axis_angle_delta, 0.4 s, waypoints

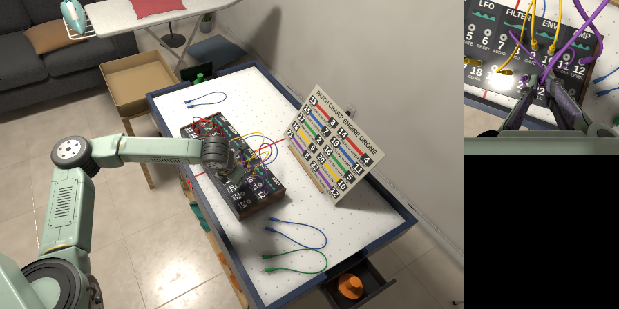R 772 27 852, 39 0 -92, -1 -100 0, 11. Base. Camera 348 -314 1660, 47 41 -78, 66 -75 0

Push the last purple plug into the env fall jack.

position: -0.1 0.0 -1.3; rotation: 0.15 0.99 0.07 0.7; gripper: 0.1
base: 0.0 0.0 0.0
